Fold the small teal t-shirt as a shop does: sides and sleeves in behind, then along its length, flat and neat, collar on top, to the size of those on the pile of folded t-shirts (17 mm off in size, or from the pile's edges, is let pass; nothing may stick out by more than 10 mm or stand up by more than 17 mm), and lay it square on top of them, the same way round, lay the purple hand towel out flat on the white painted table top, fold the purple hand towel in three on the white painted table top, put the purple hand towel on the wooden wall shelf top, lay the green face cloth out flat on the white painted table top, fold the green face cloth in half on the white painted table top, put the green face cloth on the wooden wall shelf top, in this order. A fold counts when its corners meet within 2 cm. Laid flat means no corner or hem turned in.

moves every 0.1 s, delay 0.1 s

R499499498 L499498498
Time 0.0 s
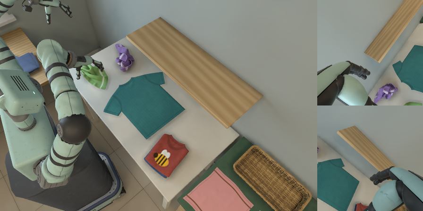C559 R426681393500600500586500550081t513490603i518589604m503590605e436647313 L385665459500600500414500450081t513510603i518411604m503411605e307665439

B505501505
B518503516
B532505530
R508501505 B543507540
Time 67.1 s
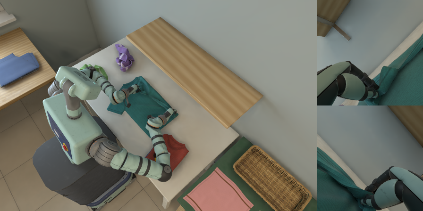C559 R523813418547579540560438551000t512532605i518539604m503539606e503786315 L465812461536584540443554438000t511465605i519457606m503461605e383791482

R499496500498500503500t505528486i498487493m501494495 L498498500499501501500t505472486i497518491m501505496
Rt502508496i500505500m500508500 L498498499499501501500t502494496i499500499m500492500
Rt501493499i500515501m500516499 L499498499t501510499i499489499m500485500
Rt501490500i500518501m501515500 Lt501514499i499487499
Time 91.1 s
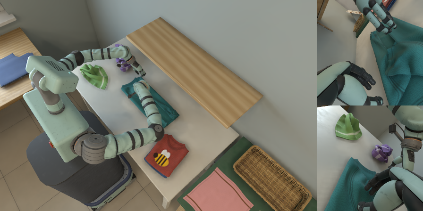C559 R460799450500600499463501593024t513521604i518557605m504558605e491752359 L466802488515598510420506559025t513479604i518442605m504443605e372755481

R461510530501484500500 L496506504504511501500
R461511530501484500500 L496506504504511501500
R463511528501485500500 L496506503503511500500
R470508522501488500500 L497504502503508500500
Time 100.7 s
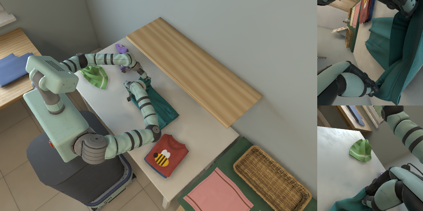C559 R453793449502597522434484573000t510532604i518539604m503539606e491757354 L481793472538586534434500576000t511456603i518463603m502457606e378757478

R513480482504500500500 L512480482504500495500
R514481482504500500500t507535479 L512481482504500495500
R514482481504499500500 L513481482504500495500
R514482481504499500500 L514482482504500496500
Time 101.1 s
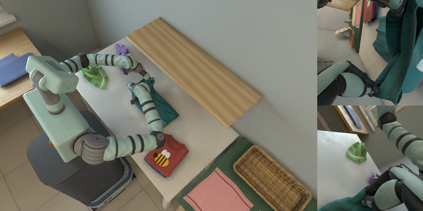C559 R459784442502596529434480572000t510532604i518539604m503539606e496755344 L487785465544581539434500575000t511455603i518464603m502457606e383755477

R514484481504499500500 L514483481503501497500
R513486482504499500500 L513486482502501497500
R510489486503499500500 L510489486502500497500i498517490
R507493490502499500500 L507492489
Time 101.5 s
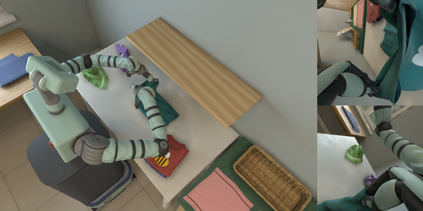C559 R465779434501594534433476570000t510532604i518539604m503539606e499753335 L494779458548577542435499576000t511454602i517465602m502456606e389754475

R504495494 L503495494501500499500
Li498516490
hold
hold
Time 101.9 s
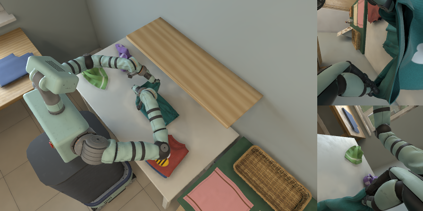C559 R467778433501594535432475569000t510532604i518539604m503539606e500752333 L495778457548577542435499576000t511454602i517465602m502456606e390753474

hold
R499499500
R498499501 L498499500
hold
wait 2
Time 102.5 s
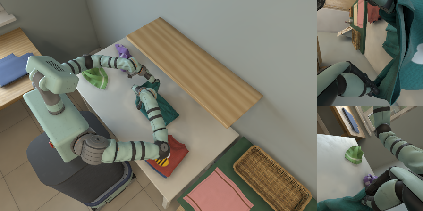C559 R466778433501594535432475569000t510532604i518539604m503539606e500752334 L494778457548577542435499576000t511454602i517465602m502456606e390754474

hold
R499499499
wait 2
R498498501 L498498500 B500499500
R497498502 L497498501 B500498500
R497499502 L497499502 B500497500
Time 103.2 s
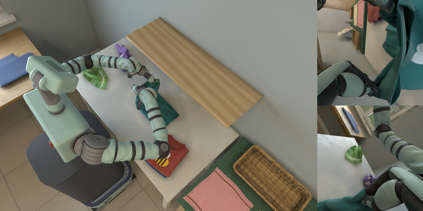C559 R466778434501594535432475569000t510532604i518539604m503539606e500752334 L494778457548577542435499576000t511454602i517465602m502456606e390754474

R496499502 L496499503 B500495500
R495498503 L495498504 B500494500
R495498504 L495498505 B500493500
R494499506 L494499506 B500492500
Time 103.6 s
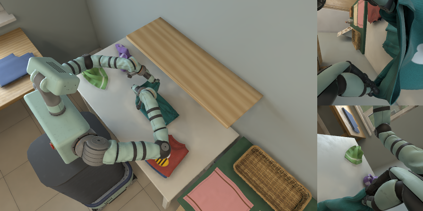C559 R466778434501594535432475569000t510532604i518539604m503539606e501753334 L494778457548577542435499576000t511454602i517465602m502456606e389753473

R493499506 L493499506 B500491500
R493498507 L493498507 B500490500
R492498508 L493498507 B500489500
R492498508 L492498508 B500488500
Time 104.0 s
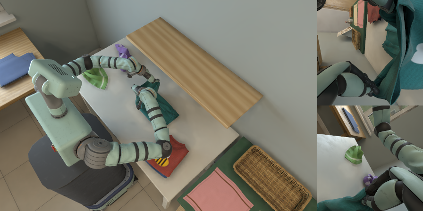C559 R466778434501594535432475569000t510532604i518539604m503539606e503753335 L494778457548577542435499576000t511454602i517465602m502456606e389753472

R491498508 L491498509 B500487500
R490499509 L490498509 B500486500
R491499510 L490499510 B500485500
R490498510 L490499510 B500485500
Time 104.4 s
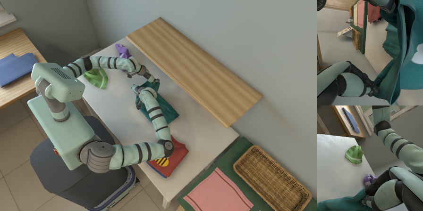C559 R466778434501594535432475569000t510532604i518539604m503539606e505753335 L494778457548577542435499576000t511454602i517465602m502456606e388753469

R489498510 L490498511 B500485500
R489498511 L489498511 B500484500
R489498512 L489499512 B500484500
R489498511 L489498511 B500484500
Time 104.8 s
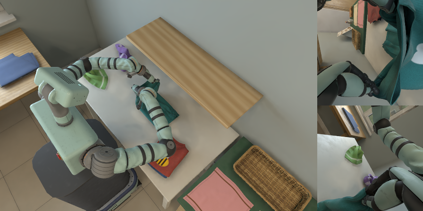C559 R466778434501594535432475569000t510532604i518539604m503539606e507753336 L494778457548577542435499576000t511454602i517465602m502456606e388752466

R489499511 L489498512 B500483500
R489498511 L489499511 B500483501
R489498511 L489499511 B500483501
R488499511 L489498511 B500483500
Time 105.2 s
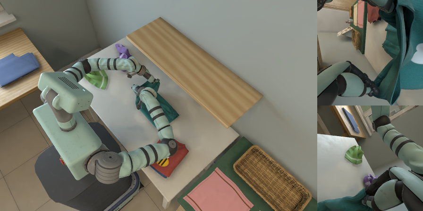C559 R466778434501594535432475569000t510532604i518539604m503539606e509753337 L494778457548577542435499576000t511454602i517465602m502456606e387751462

R489498511 L489498512 B500484500
R489498511 L489498511 B500484500
R489498511 L489498511 B500484500
R490498510 L490498510 B500485500
